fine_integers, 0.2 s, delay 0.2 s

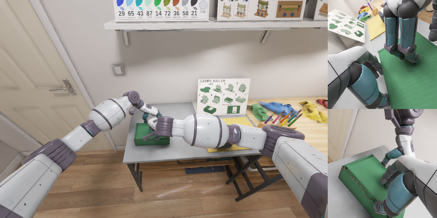R 604 17 895, 7 -1 -100, 95 32 7, 48, tips 21 25 153, 30 93 155, 6 93 155. L 740 34 857, 0 0 -100, -7 100 0, 56, tips 21 -19 153, 30 -96 155, 6 -96 155. Base. Camera 148 -6 1524, 74 -6 -67, -8 -100 0
60357,1681,89545,18017,24958,586,4831,2118,2462,15289,2966,9343,15496,559,9324,15460,74010,3383,85664,1042,-31383,49,5643,2123,-1947,15285,2958,-9646,15463,592,-9615,15478,0,0,0

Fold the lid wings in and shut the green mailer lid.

60211,1729,89547,18184,25215,335,4841,2118,2362,15289,3059,9060,15391,558,9261,15463,74036,3388,85717,1030,-31394,55,5633,2135,-1942,15282,2962,-9642,15486,587,-9688,15481,-4,0,4
